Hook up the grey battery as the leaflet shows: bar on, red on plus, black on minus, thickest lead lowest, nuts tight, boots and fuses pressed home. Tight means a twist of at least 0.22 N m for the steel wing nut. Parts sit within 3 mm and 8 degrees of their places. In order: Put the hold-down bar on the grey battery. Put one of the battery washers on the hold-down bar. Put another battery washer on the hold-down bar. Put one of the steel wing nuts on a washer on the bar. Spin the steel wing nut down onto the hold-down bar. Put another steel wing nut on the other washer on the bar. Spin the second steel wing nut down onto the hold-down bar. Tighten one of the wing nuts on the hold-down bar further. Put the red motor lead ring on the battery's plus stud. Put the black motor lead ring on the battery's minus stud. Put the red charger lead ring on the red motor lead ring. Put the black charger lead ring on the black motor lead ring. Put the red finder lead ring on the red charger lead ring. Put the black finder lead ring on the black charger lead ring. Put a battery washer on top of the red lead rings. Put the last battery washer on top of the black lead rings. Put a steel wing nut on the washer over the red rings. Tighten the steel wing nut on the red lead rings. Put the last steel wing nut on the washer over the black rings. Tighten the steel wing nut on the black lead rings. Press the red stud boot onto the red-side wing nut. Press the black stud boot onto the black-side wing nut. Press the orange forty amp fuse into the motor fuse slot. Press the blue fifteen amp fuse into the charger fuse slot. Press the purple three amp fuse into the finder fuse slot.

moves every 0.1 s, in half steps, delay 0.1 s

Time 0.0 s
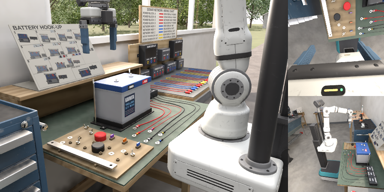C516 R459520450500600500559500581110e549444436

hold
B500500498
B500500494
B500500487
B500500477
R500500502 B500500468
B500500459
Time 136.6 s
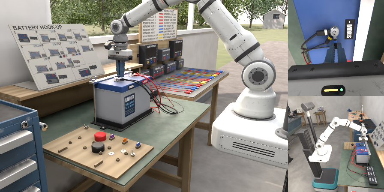C516 R467562543499600500413500549007e544468505

R500510500
R500512500
R500510498
R500498500
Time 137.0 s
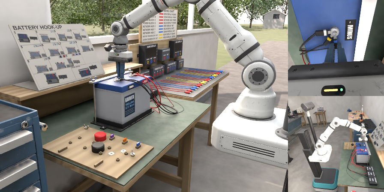C516 R467564543499600500413499549007e543468505

hold
hold
hold
hold
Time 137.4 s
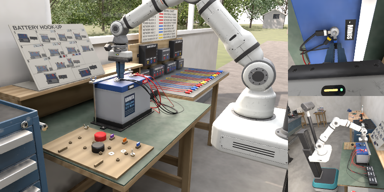C516 R467563543500600500413500549007e543468505

hold
R498502502500498500515
R496502502
hold
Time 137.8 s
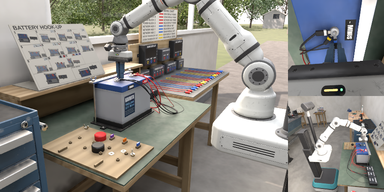C516 R467563543500600500413500549007e543468505

R496500502
hold
hold
hold
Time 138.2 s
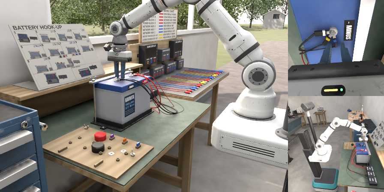C516 R466564544500600500413500549022e543469506

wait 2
R500480500
R500456498
R500428484500502500500
R499416466500506500509
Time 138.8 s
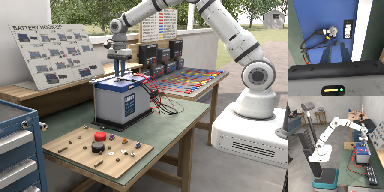C516 R466557543500600500413500549022e545466504

R498428438500510500500
R499450410500512500500
R497470386500512500500
R498486372498510500500
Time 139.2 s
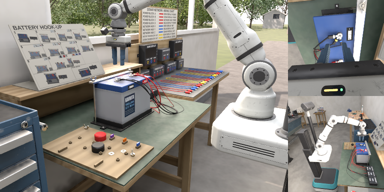C516 R466544528499600500417499555031e551460494

R496502366498512500500
R496516368498514500500
R498536372500514500500
R498558382500514500500
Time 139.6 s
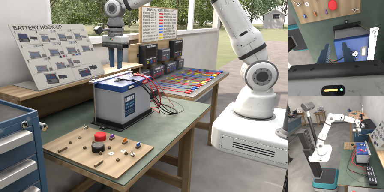C516 R465545499499600500422499563031e552457483

R497578392498512500500
R497592404498512500500
R497604414498512500500
R498610422498512500500
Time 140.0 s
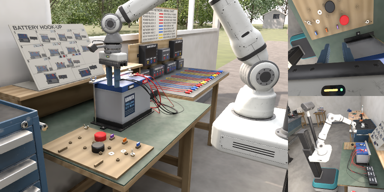C516 R464563477499600500429499570031e545461475

R498614428498512500500
R498612430500512500500
R498606434500512500500
R498598440500510502500
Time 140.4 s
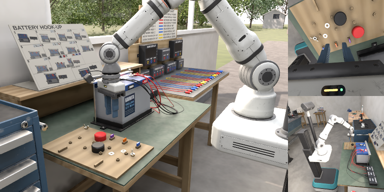C516 R464584463500600500434500576031e537468469

R499584458498506502500
R501568476
R500548490500502500500
R500530498
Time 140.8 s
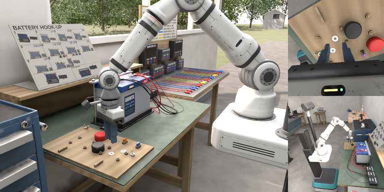C516 R464604453500600500438500579031e527479463

R500514500
hold
hold
R500512500
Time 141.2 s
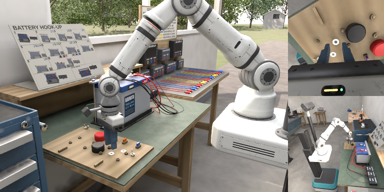C516 R464607453500600500439500579031e526480463

R502524500
R502532500
R500530500
R500522500
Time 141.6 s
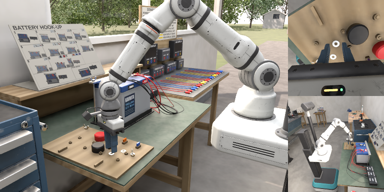C516 R464612453500600500439500579031e523484462

R500514500
hold
hold
R500502500500500500485
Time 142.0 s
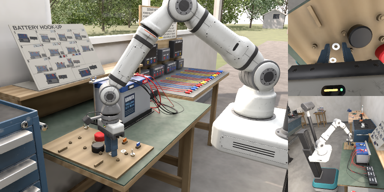C516 R464615453500600500439500579031e522485462

hold
hold
hold
hold
hold
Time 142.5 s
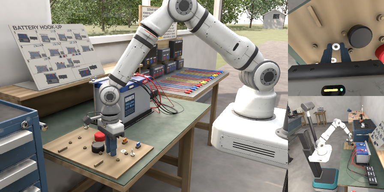C516 R464615453500600500439500579020e522485462

hold
hold
R500482500
R502456506
R505420526500504500500
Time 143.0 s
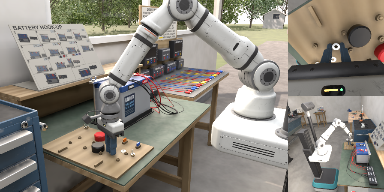C516 R464611453499600500439500579020e524482463

R509398550500508500500
R510390570500510500500
R512394582500510500500
R511396586500512500500
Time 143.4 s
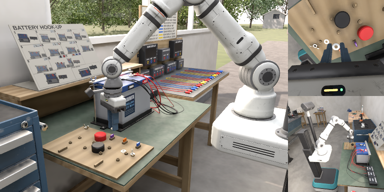C516 R466588467499600500444500583020e536468471

R513398588500512498500
R513402592500512498500
R513408600502512500500
R515418608502514500500
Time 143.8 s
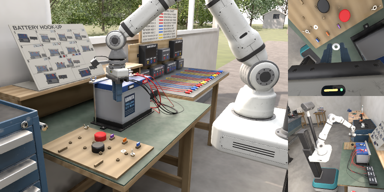C516 R469567487499600499452500588020e548459480

R517428615500514498500
R516444623500512498500
R516460629502512500500
R518474633502514500500
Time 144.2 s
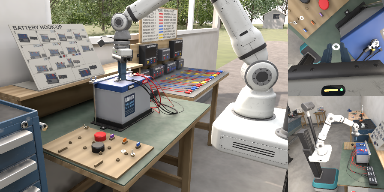C516 R473554513499600499461500592020e554457490

R520484635502512500500
R518490637502512500500
R518494633502512500500
R516496623500512500500
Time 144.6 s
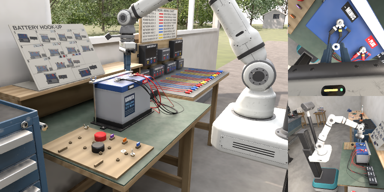C516 R477551543499600500470500595020e554460502

R515502606500510500500
R512520578502506500500
R509538548502504500500
R503538522
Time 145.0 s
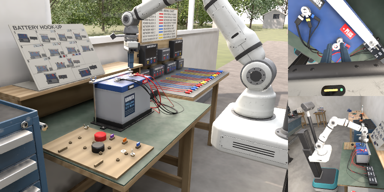C516 R479555560499600500475500597020e552465511

R500528508
R500514500
hold
hold
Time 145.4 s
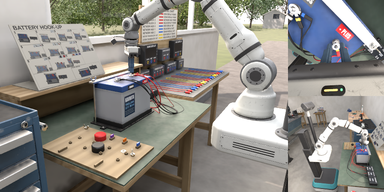C516 R479559561499600500475500597020e551466512

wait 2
R500500500
R500502500
R500506500
R500508500
R500510500
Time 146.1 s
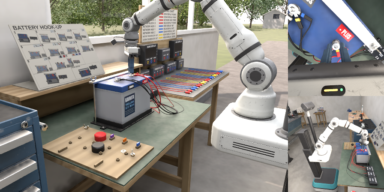C516 R479560561499600500475500597020e550466512

R500510498
R500508498
R500508500
R502508500
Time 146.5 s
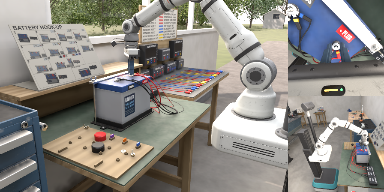C516 R479562561499600500475500597020e550467512

hold
R500500500
hold
hold
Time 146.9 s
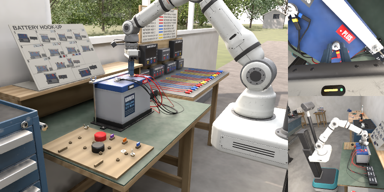C516 R479563561499600500475500597020e550467513

hold
R500500500500500500510
R500500500500500500508
hold
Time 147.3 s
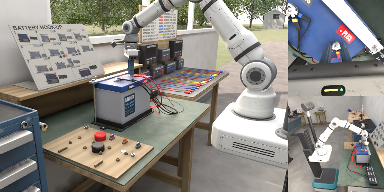C516 R479563561499600500475500597029e549467513

hold
hold
hold
R500478498
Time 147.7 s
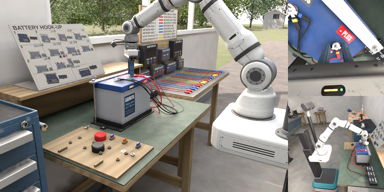C516 R479563561499600500475500597028e549467513

R500458490500502500500
R499454462500506500500
R498464432500514500503
R495480396500520500500
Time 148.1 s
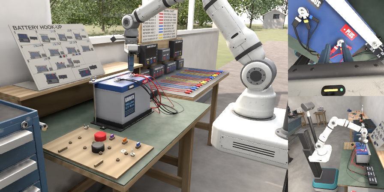C516 R479555553499600500481500598028e553462507

R494494372500524500500
R494506360500528500500
R496514360498528500500
R496526362498528500500
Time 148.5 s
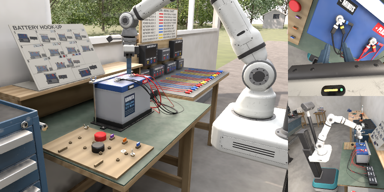C516 R478555525499600501500499600031e556456494

R494540366498528500500
R494556370498530500500
R496566376498530500500
R496578382498528500500
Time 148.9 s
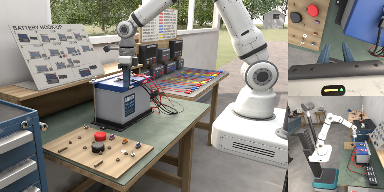C516 R477567496499600501522500598031e553456484

R495588388498526500500
R495592394498526500500
R495592396498528500500
R495590400500526500500
